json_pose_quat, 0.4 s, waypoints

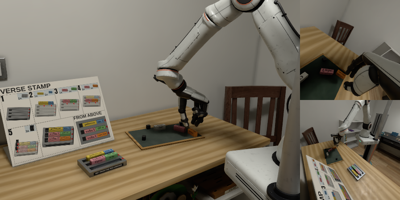R 565 139 85, 2 -6 -100, 26 -96 6, 23, tips 21 44 177, 34 88 178, 9 89 178, -14 57 93, -30 56 85. Camera -533 620 548, 92 -24 -29, -25 -97 2
{"arm": {"position": [0.565, 0.139, 0.085], "rotation": [0.030, 0.991, 0.132, 0.006], "gripper": 0.023, "thumb": [0.021, 0.044, 0.177], "index": [0.034, 0.088, 0.178], "middle": [0.009, 0.089, 0.178], "ring": [-0.014, 0.057, 0.093], "little": [-0.030, 0.056, 0.085]}}

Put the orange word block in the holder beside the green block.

{"arm": {"position": [0.596, 0.115, 0.056], "rotation": [0.034, 0.992, 0.121, 0.001], "index": [0.034, 0.089, 0.178]}}
